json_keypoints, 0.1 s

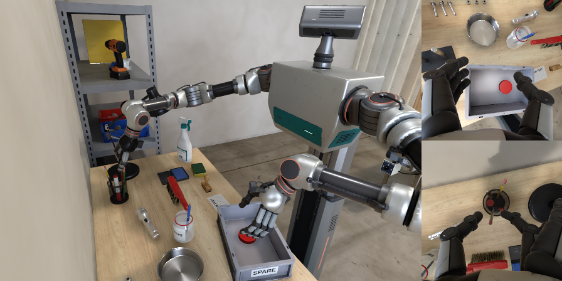R 756 -327 187, 40 -5 -91, -12 -99 0, 33, tips 0 -26 145, 23 102 129, 0 24 147, -23 99 132. L 453 196 223, 47 -33 -82, -31 -93 19, 83, tips 0 51 145, 23 -49 147, 0 -50 147, -23 -49 147. Base. Camera 810 666 757, -39 -81 -43, -90 43 3
{"right": {"points": [706.9, -320.9, 296.4, 758.6, -300.7, 186.8, 752.5, -352.9, 186.9], "thumb": [0.0, -26.0, 144.8], "index": [23.0, 102.3, 129.3], "middle": [0.0, 24.3, 146.7], "ring": [-23.0, 98.9, 132.4]}, "left": {"points": [395.8, 234.6, 321.4, 436.4, 147.4, 233.0, 468.9, 243.7, 213.4], "thumb": [0.0, 51.0, 145.2], "index": [23.0, -49.4, 147.0], "middle": [0.0, -50.2, 147.0], "ring": [-23.0, -49.5, 146.8]}, "base": [0.0, 0.0, 0.000]}

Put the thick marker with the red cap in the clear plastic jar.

{"right": {"points": [717.2, -316.7, 276.0, 769.8, -298.7, 166.4, 761.4, -350.9, 166.5], "thumb": [0.0, -26.1, 144.6], "index": [23.0, 101.9, 129.7], "middle": [0.0, 24.4, 146.7], "ring": [-23.0, 102.9, 128.6]}, "left": {"points": [396.2, 234.9, 321.2, 436.7, 147.6, 232.8, 469.2, 244.0, 213.2], "thumb": [0.0, 52.0, 145.2], "index": [23.0, -49.6, 147.0], "middle": [0.0, -50.5, 147.0], "ring": [-23.0, -49.4, 146.6]}}
